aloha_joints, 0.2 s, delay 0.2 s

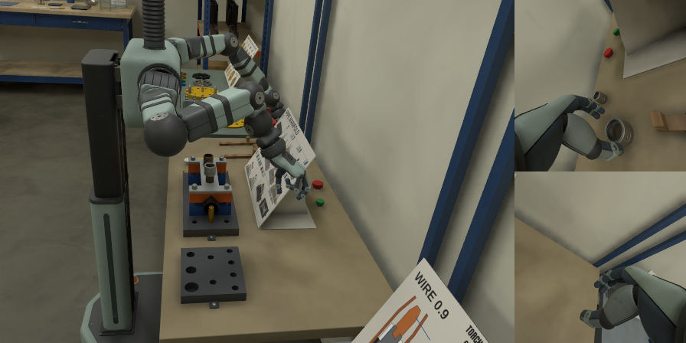R joints 170 90 26 126 84 23 -32, 408 -429 250, 0 0 -100, 90 -43 0, 40, tips 13 13 105, 20 66 106, 6 65 105, -9 34 55. L joints 100 38 18 70 -14 -22 -76, 573 308 55, 0 0 -100, -70 71 0, 54, tips 13 -6 105, 20 -73 105, 6 -73 105, -8 -34 55. Torso joints 820. Base. Camera 131 -1363 808, 17 87 -46, 98 -15 8
[1.744, 0.661, 0.319, 1.222, -0.238, -0.381, -1.321, 0.68, 0.013, -0.006, 0.105, 0.020, -0.073, 0.105, 0.006, -0.073, 0.105, -0.008, -0.034, 0.055, 2.971, 1.571, 0.453, 2.195, 1.473, 0.396, -0.558, 0.50, 0.013, 0.013, 0.105, 0.020, 0.066, 0.106, 0.006, 0.065, 0.105, -0.009, 0.034, 0.055, 0.820, 0.000, 0.000, 0.000]

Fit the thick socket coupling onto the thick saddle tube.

[1.642, 0.642, 0.346, 1.143, -0.275, -0.376, -1.316, 0.59, 0.013, -0.010, 0.105, 0.020, -0.068, 0.105, 0.006, -0.068, 0.105, -0.008, -0.034, 0.055, 2.972, 1.573, 0.454, 2.195, 1.475, 0.396, -0.559, 0.50, 0.013, 0.013, 0.105, 0.020, 0.066, 0.106, 0.006, 0.065, 0.105, -0.009, 0.034, 0.055, 0.820, 0.000, 0.000, 0.000]
